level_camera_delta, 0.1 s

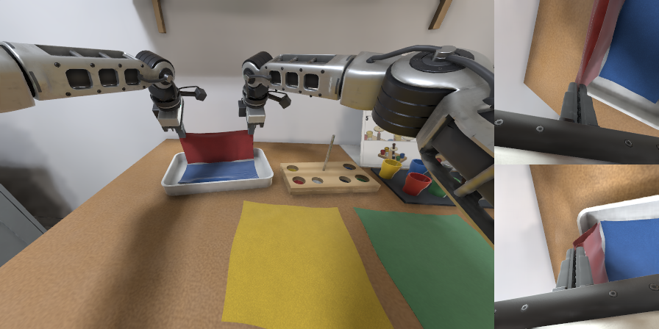R 13 193 542, -6 86 50, 11 50 -86, 2. L -212 193 512, -7 86 50, 12 50 -86, 2. Base. Head -7 31. Camera 324, 0 52 85, 100 0 0

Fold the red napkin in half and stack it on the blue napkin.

R502511489500500500498 L501512489500500499498 B500500500
